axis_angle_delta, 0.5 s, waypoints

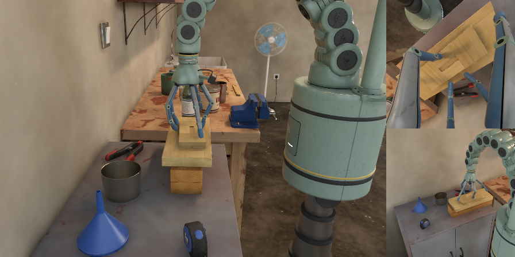R 484 48 142, 0 0 -100, 100 0 0, 75, tips 0 -44 192, 131 -43 172, 26 36 191, -25 35 191, -129 -42 173. Camera 447 1001 502, 2 -93 -36, -100 -3 1

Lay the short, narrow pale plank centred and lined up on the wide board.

position: -0.3 0.1 0.1; rotation: -0.02 0.00 1.00 0.8; gripper: 10.2; thumb: 0.0 -1.3 0.0; index: 0.7 -0.3 -0.6; middle: 0.8 1.1 0.0; ring: -0.8 1.2 0.0; little: -0.9 -0.3 -0.7
